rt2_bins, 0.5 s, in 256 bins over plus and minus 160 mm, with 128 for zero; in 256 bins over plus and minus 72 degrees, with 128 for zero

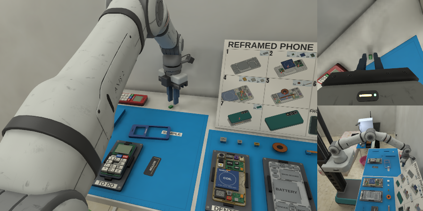R 772 35 31, 1 0 -100, -52 -85 -1, 21. Camera 0 -168 518, 80 27 -54, 29 -96 -6

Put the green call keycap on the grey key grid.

0 123 131 124 128 128 128 206
